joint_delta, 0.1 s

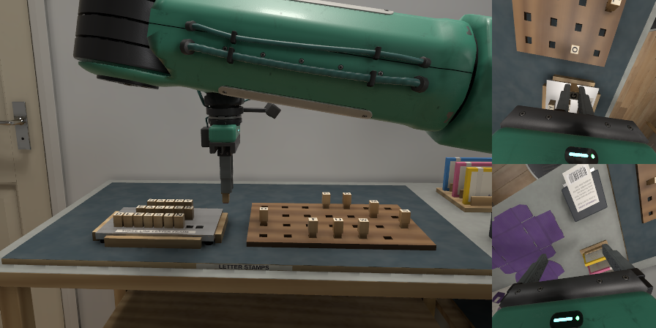R joints 106 8 -87 81 -75 97 -106, 574 64 246, 0 0 -100, 0 100 0, 110. L joints 55 107 -62 101 99 -82 99, 361 687 108, 1 -1 -100, -97 -24 0, 16. Torso joints 576. Base. Camera -357 418 320, 93 30 -22, 30 -95 -1

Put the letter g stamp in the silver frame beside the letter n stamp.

R500500500499500500499500 L498540459472522532429484 B500500500
